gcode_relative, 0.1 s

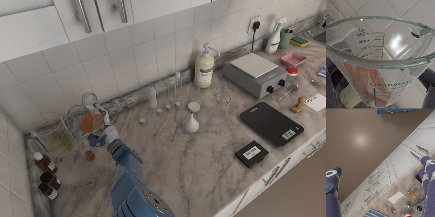R 548 -224 1243, 0 0 -100, 0 100 0, 126, tips 0 -75 146, 12 74 147, -12 74 147. L 571 838 1068, 52 83 22, 47 -49 73, 92, tips 0 55 146, 12 -55 147, -12 -52 147. Camera 148 428 1606, 68 19 -70, 22 -97 -5

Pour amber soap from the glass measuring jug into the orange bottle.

T2 G91 G1 X0.0 Y0.0 Z0.0 A0.0 B0.0 C0.0 S77.1
